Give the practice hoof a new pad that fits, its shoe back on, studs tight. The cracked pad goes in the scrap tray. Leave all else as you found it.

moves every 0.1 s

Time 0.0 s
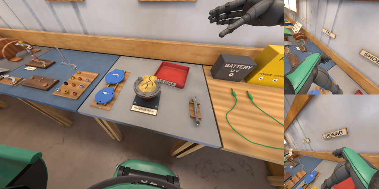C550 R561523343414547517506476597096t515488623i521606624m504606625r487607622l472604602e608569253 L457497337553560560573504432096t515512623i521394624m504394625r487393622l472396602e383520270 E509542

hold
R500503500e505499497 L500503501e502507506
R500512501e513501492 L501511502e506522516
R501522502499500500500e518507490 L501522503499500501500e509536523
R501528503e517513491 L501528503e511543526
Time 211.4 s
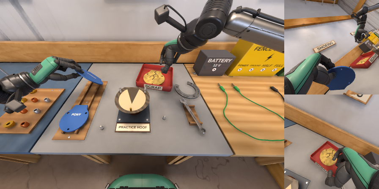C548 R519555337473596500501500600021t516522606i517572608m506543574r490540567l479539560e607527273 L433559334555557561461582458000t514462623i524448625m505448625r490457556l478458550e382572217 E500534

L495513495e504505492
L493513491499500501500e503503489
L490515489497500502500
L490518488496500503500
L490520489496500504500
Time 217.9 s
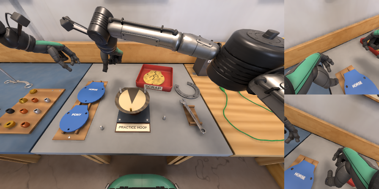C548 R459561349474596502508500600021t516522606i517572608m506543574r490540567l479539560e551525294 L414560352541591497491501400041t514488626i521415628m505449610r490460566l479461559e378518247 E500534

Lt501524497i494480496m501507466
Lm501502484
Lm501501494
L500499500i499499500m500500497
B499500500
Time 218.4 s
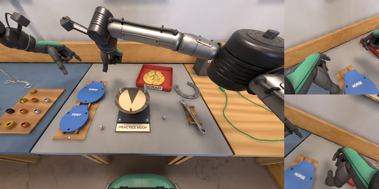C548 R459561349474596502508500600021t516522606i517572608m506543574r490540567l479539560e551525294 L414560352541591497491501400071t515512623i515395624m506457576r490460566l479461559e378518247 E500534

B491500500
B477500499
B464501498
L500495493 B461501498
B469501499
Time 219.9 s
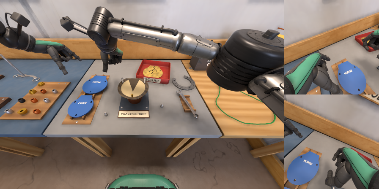C548 R459562349474596502508500600021t516522606i517572608m506543574r490540567l479539560e551525294 L414560352541591497491501400071t515512623i515394624m506456575r490460566l479461559e378518247 E500534

R500499499 L500499499t500497501
R499502499 L500502499t500490501i500506501
R499506500 L501506499t500489501i500511502
R498509500 L501509499t500489500i500513501
R498509499 L501510499t500491496i500513493
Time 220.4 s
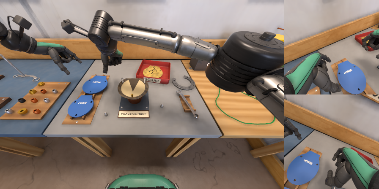C548 R459563349474596502508500600021t516522606i517572608m506543574r490540567l479539560e551526294 L414562352541591497491501400054t515500624i515405625m506456575r490460566l479461559e378519247 E500534

R497511499 L501511499t500489490i500512489
R496513499 L501512499t501488483i501512483
R496514499 L501513499t500491486i501511488
R496514500 L501515499t500490491i501509494
R496515500 L501516498t499497499i499500501m500500499
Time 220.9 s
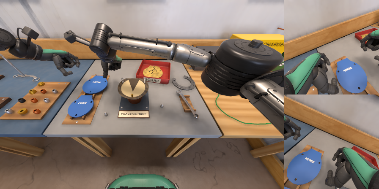C548 R457569349474596502508500600021t516522606i517572608m506543574r490540567l479539560e549529294 L415568352541591497491501400029t516485608i516424608m506456575r490460566l479461559e378520247 E500534

R496516499 L502516499t501490498i501507498m500500497r500500498l500500498
R497514499 L502514499t501497499i501502499m500500499r500500501l500501500
R497513499 L502513499t501496498i501506497r500499500
R497512499 L501512498t501492498i502510497m500500498r500499498l500500498
R497510499e497502500 L500510499t500502501i500499501m500500501r500500501l500500501
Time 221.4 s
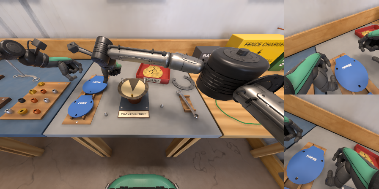C548 R455578348474596502508500600021t516522606i517572608m506543574r490540567l479539560e547533294 L415577351541591497491501400015t517475605i518433606m506456573r490459565l479461559e378522247 E500534

R498508500e498500500 L500508499t500503501
R498507500 L501507499r500500502
L501504499
L500501500
hold
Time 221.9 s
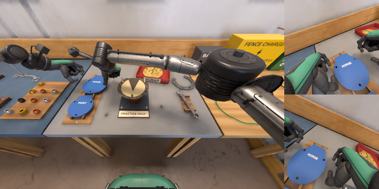C548 R454580348474596502508500600021t516522606i517572608m506543574r490540567l479539560e547533294 L416579351541591497491501400020t517478606i517429608m506456574r490459566l478461560e377523247 E500534

hold
L499493500
L498487500
L498482500
L498484499
L499489500
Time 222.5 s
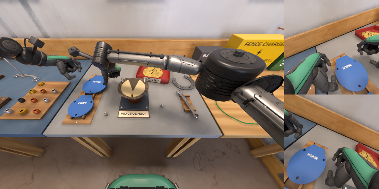C548 R454580348474596502508500600021t516522606i517572608m506543574r490540567l479539560e547533294 L415574351541591497491501400020t517478606i517429608m506456574r490459566l478461560e377521246 E500534

hold
L500499500
hold
hold
L499499499
L496498499500499500500
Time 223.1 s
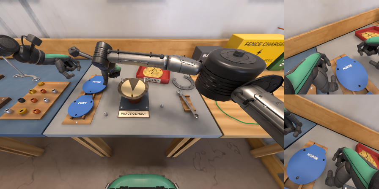C548 R454580348474596502508500600021t516522606i517572608m506543574r490540567l479539560e547533294 L414573351541591497491501400020t517478606i517429608m506456574r490459566l478461560e377521246 E500534

L491497498500498501500
L486496497500497502500
L481495495501497502500e497499490
L477494494501496502500e497497489
L474493493501495502500e496499487
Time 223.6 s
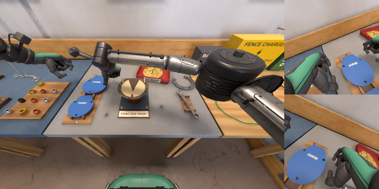C548 R454580348474596502508500600021t516522606i517572608m506543574r490540567l479539560e547533294 L405571349538592501497502400020t517478606i517429608m506456574r490459566l478461560e376521242 E500534

L472494491500494502500e496501486
L470495490500494502500e496502484
L470497489500494501500e495507483
L471498488500494501500e496509483
L473499487500494500500e496510484
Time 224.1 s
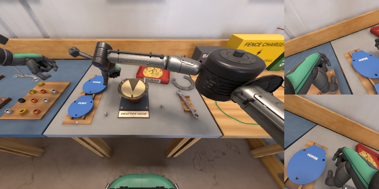C548 R454580348474596502508500600021t516522606i517572608m506543574r490540567l479539560e547533294 L392569344537593504507502400020t517478606i517429608m506456574r490459566l478461560e374524234 E500534

L477502487500495499500e497514486
L481504489500496498500e498516488
L486507491499496498500e498517492
L491508493499497498500e499517494
L498510496499499497500e499518496
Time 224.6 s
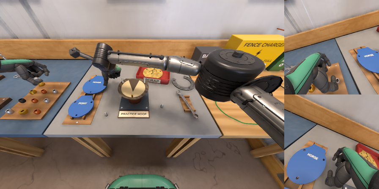C547 R454581349474596502508500600021t516522606i517572608m506543574r490540567l479539560e547533294 L384572339539592506514501401020t517478606i517429608m506456574r490459566l478461560e372533228 E500534

L504509499499500497500e500503500
Re499499500 L510509502499501497500e501521504
L515505505500502497500e502525508
L524508509500505497500e504534515
L532505514500507498500e505527520
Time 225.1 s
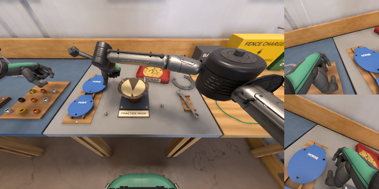C548 R454580348474596502508500600021t516522606i517572608m506543574r490540567l479539560e547533295 L390576341545589504511499401020t517478606i517429608m506456574r490459566l478461560e373540229 E500534

L534501516500507499500e506519521
L530500513500506500500e506513519
L526496511501506500500e505508517
L525495510501506501500e505505516
L524495510501505502500e505503516
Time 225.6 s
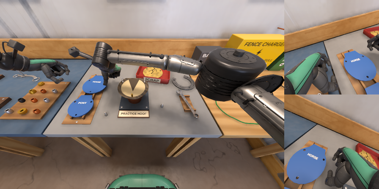C548 R454580348474596502508500600021t516522606i517572608m506543574r490540567l479539560e547533294 L405576347544590499499500400020t517478606i517429608m506456574r490459566l478461560e375547239 E500534

L522494509501505502500e505502515
L519495507500504501500e504501513
L515495506500503501500e503499511
L512495505501503501500e503499508
L509496503501502501500e502499505
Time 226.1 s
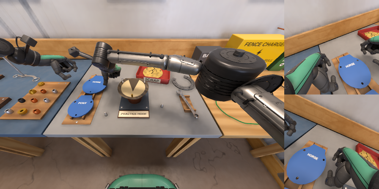C548 R454580348474596502508500600021t516522606i517572608m506543574r490540567l479539560e547533294 L413573351542591497493500400020t517478606i517429608m506456574r490459566l478461560e377548245 E500534

L505497501
hold
hold
hold
L501506500
L502512500
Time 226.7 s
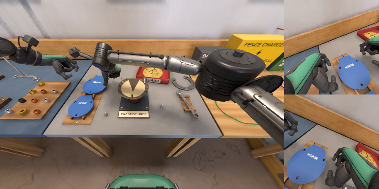C547 R454581348474596502508500600021t516522606i517572608m506543574r490540567l479539560e547533294 L415574351541591497492501400020t517478606i517429608m506456574r490459566l478461560e378548246 E500534

L503517500
L502516500
L502510499
hold
L500499500
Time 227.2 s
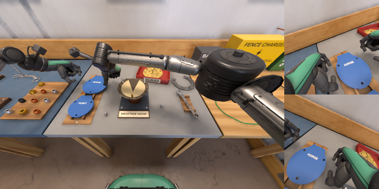C548 R454581348474596502508500600021t516522606i517572608m506543574r490540567l479539560e547533294 L416580351541591497492501400020t517478606i517429608m506456574r490459566l478461560e378549245 E500534

hold
R500502500 L500501500
R500511498 L502511499500501501500
R499521497 L503521499
R498525497 L504525499
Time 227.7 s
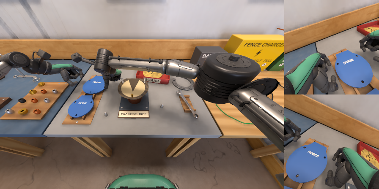C547 R454586348474596502508500600021t516522606i517572608m506543574r490540567l479539560e546535294 L416586351540591497491500400020t517478606i517429608m506456574r490459566l478461560e378550245 E500534

R498522499 L503524500
R498518499 L502520500
R498514499e497512499 L502516500
R496509499e495512499 L504508499
R493503500e493509498 L507503499
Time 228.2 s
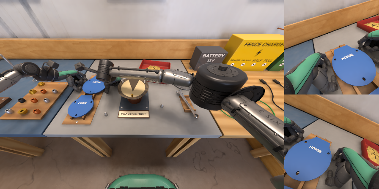C548 R452594347474596502508500600021t516522606i517572608m506543574r490540567l479539560e545541294 L418593351540591497491500400020t517478606i517429608m506456574r490459566l478461560e378553245 E500534

R492500501e491505498 L509499499
R492499501 L509499499
R495500500 L506500499
hold
R500497500 L501497500
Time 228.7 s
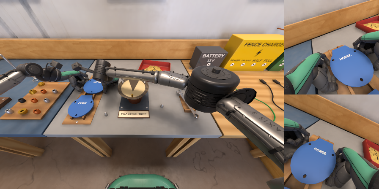C548 R450594348474596502508500600021t516522606i517572608m506543574r490540567l479539560e542543293 L421594351540591497491500400020t517478606i517429608m506456574r490459566l478461560e379553245 E500534

R500495500 L500495500
R500492500t501501500 L500492500
R500490499 L500490499
R500487499 L500487499i499500500
R500487500i500499500 L500487499
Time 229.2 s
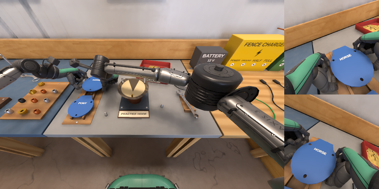C548 R449589348474596502508500600020t517523606i517572608m506543574r490540567l479539560e542541293 L421589350540591497491501400020t517478606i517429608m506456574r490459566l478461560e378552245 E500534

R500491500 L501491500
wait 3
Rt500499500 L500499499
hold
R500499499
hold
hold
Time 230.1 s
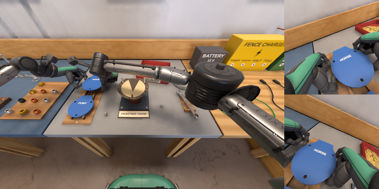C548 R449588348474596502508500600020t517522606i517571608m506543574r490540567l479539560e542540293 L421587350540591497491501400020t517478606i517429608m506456574r490459566l478461560e378552245 E500534

hold
R498501499 L499501500
R496502499 L498503500
R492505499 L494505500t500499500
R489506500i500501500 L490505499
R486506499m500500501 L487505499
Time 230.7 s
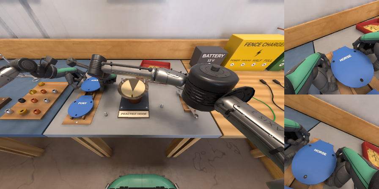C548 R447590347474596502509500600021t517522606i517572608m506543574r490540567l479539560e539541292 L418589350540591497491500400020t516478606i517429608m506456574r490459566l478461560e378552245 E500534

R486504499 L487505500
R489504499 L490505500
R493505500i500499500 L494505500t501500500
R497506500 L498505500
R499506500 L499506500
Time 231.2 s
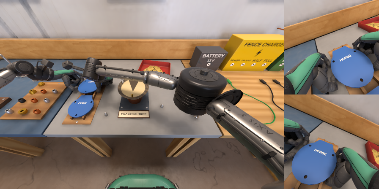C548 R442592347474596502508500600021t517522606i517572608m506543574r490540567l479539560e534543291 L414592350541591497491501400020t516478606i517429608m506456574r490459566l478461560e378552244 E500534

R501504499 L498505500
L496504500
R501500500 L497504500500500500500t501500500
L499504499
L503502499t499500500
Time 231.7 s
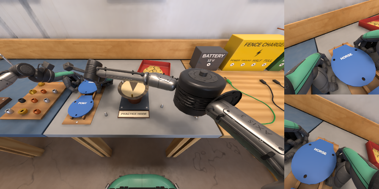C548 R442593347474596502508500600020t517522606i517571608m506543575r490540567l479539560e534543291 L413595350541591497491501400020t517478606i517429608m506456574r490459566l478461560e378553244 E500534

Rt500501500 L505500499t499500500
L507499500
L507499500
L506499500
Ri500501500 L504499499
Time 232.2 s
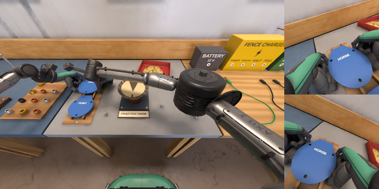C548 R442593347474596502508500600020t517523606i517571608m506543575r490540567l479539560e534543291 L416595350541591497491501400020t516478606i517429608m506456574r490459566l478461560e378553244 E500534

L502497499t501500500
Rt500500501 L501495499
R501497500 L501493500
R501495500 L500492500e499495501
R500492500m500500499 L500491500e499495502
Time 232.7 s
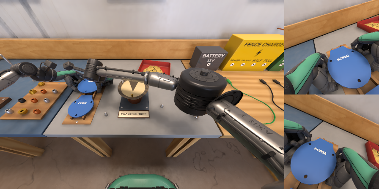C548 R442593347474596502508500600020t517522607i517572607m506543575r490540567l479539560e534543291 L416593350541591497491501400020t517478606i517429608m506456574r490459566l478461560e378552244 E500534

R500490499t500500499e500492501 L500490500e499495500
R500489499 L501489499
R500488500 L500488499
R500492499 L500492499
hold
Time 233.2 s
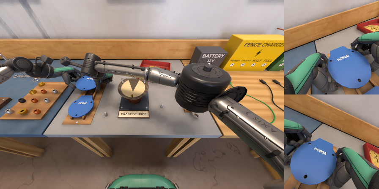C547 R442588347474596502508500600020t517522606i517572608m506543574r490540567l479539560e534540291 L416588350541591497491501400020t517478606i517429608m506456574r490459566l478461560e377550244 E500534

hold
Li500500499
R500498500 L501497500
R503488499 L503488499
R505477498 L505478497
R507470497 L507471496
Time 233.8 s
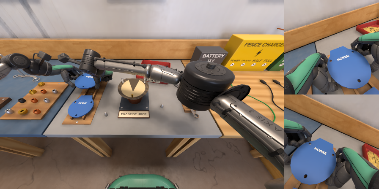C548 R443584347474596502508500600020t517522606i517572608m506543574r490540567l479539560e536538292 L417584350541591497491501400020t517478606i517429607m506456574r490459566l478461560e377549244 E500534

R509469496t500499501 L508469496
R511470496e514484503 L511470495i500500501
R514472495500499500500e517480504 L514472494500499500500
R519476493e522483504 L518476491
R523480492500499500500e525489504 L522480490500499500500
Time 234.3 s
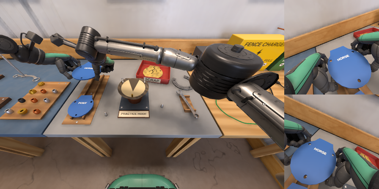C548 R449570345473596503508499600021t517522607i517572608m506543574r490540567l479539560e544530294 L422570347541591498492501400020t517478606i517428608m506456574r490459566l478461560e377546244 E500534

R526485491499498500500t500501499e529493503 L526484489500499500500
R528489490 L528489488500498500500
R529491490500498500500 L529492488
R529492489500498499500 L529493488500498500500
R527493489 L528493489
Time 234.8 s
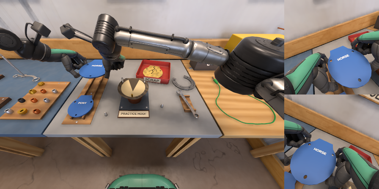C548 R464563340473596502505499600020t517522606i517572608m506543574r490540567l479539560e559528294 L437563341540592499495501400020t517478606i517428608m506456574r490459566l478461560e377545245 E500534

R525493491499498500500 L525493490500499499500i500500499
R516496494 L516496493
hold
hold
L499499500500500500500
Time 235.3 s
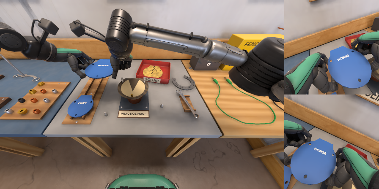C548 R471562337473596501503500600020t517522606i517572608m506543574r490540567l479539560e567528294 L444561338541591499496501400020t517478606i517428607m506456574r490459566l478461560e377546246 E500534

hold
hold
R510499495 L510499494500499500500i500500501
R520499491 L520500489
R527498488500499500500e529499493 L528499486500499500500
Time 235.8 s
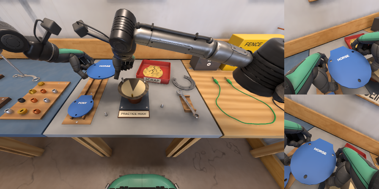C548 R473562336474596501503500600020t517522606i517572608m506543574r490540567l479539560e571528293 L447561337541591500497501400020t517478606i517428608m506456574r490459566l478461560e378546247 E500534

R529498487500498500500e529499492 L530499486
R529499487e531499490 L529498486500499500500
R528500487m500500501 L529500485500498500500
R528499487500499500500i500499500 L529499486
R528500487500498499500 L529501486i500500499
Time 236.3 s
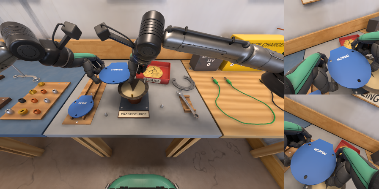C548 R489561329473596501501499600020t517523606i517572608m506543574r490540567l479539560e586529288 L463561329541591501500501400020t517478606i517428608m506456574r490459566l478461560e381549252 E500534

R528502487 L528502487e509504515
R528503488t500500501 L528504487e511504516
R527505488499500500500 L527505488500499500500e511506516
R524505489 L524504489
R515504492 L515503493
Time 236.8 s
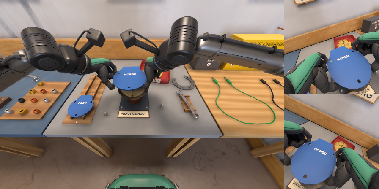C548 R503563323473596500500499600020t517522607i517571607m506543575r490540567l479539560e599531280 L477563323541591501501501400020t517478606i517428607m506456574r490459566l478461560e385551260 E500534

Rt500500499 Li500501500
hold
L499500500
Ri500501500
hold
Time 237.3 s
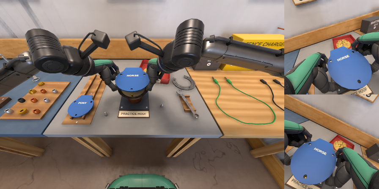C548 R504563322474596500500500600020t517522606i517571608m506543575r490540567l479539560e601531279 L478563322541591501501501400020t517478606i517429607m506456574r490459566l478461560e386552261 E500534

Li500500501
L500500500
Ri500499500
hold
hold
R500501500501501501500 L500501500501501501500i500500499
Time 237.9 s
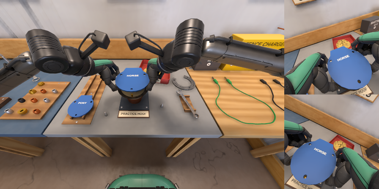C548 R504563322474596500500500600020t517522606i517571608m506543575r490540567l479539560e601531279 L478563322541591501501501400020t517478606i517429608m506456574r490459566l478461560e386552261 E500534

R501503500502501501500 L499503502502502501500
R501505500t500500501 L499504501
R501506500 L499504500i500499500
R501505500 L500505500
R500505500 L500505500
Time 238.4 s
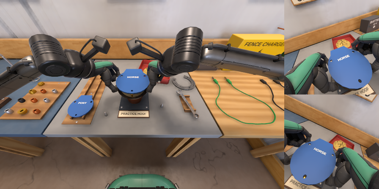C548 R505566323473596502500498600020t516522607i517571608m506543575r490540567l479539560e602533279 L478565323540592502499503400020t517478606i517428608m506456574r490459566l478461560e386553260 E500534

R500504500t500500499 L500504500
R500504500 L499504500
R500503499 L500504500i500501500
R500503499 L500503499
R500503500 L500503499
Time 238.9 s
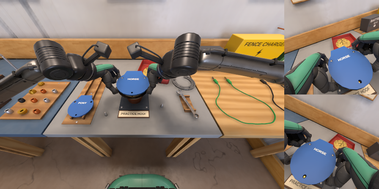C548 R505568323473596502500498600020t516522606i517571608m506543575r490540567l479539560e602534279 L478568323540592502499503400020t517478606i517429608m506456574r490459566l478461560e386553259 E500534

R501503500 L499503499
R501503500 Lt499500500
Rt500500501
L500502501t498501501
hold
Ri500501500 Lt498501501
R501502500 L498501500
R503502501e502497498 L497501500t497501501
